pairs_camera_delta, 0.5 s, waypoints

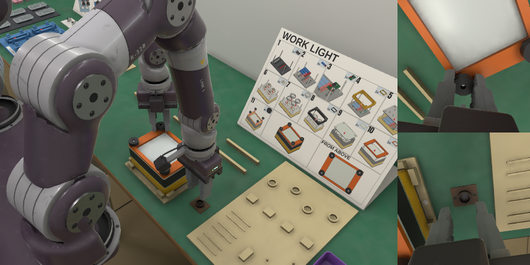R 1 128 868, 0 74 68, 67 50 -55, 31. L -100 -20 983, 1 74 68, -100 2 -1, 23. Base. Camera 1543, 0 -74 -67

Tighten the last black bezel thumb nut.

L: position x=+0 y=+0 z=+0 rotation rx=+0.7 ry=+32.9 rz=+30.1 grip=+11 | base forward=+0 left=+0 turn_left=+0.0
